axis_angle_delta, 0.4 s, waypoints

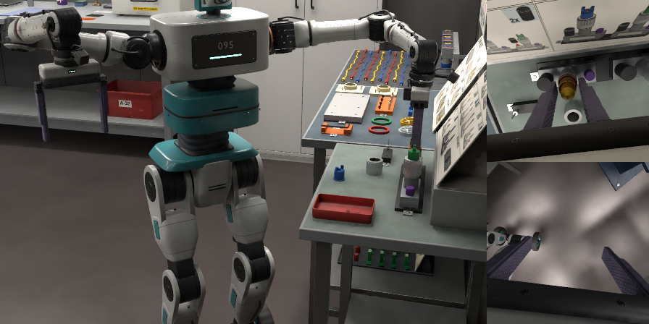R 342 -487 246, 0 0 -100, 0 -100 0, 128. L 483 435 111, 0 0 -100, 75 -66 0, 39. Base. Camera 1883 -815 771, -83 42 -37, 45 89 -1

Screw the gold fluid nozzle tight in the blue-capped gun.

right position: 0.0 0.0 0.0
left position: -0.1 0.0 -0.1; rotation: 0.00 0.00 1.00 51.3
base: 0.0 0.0 0.0
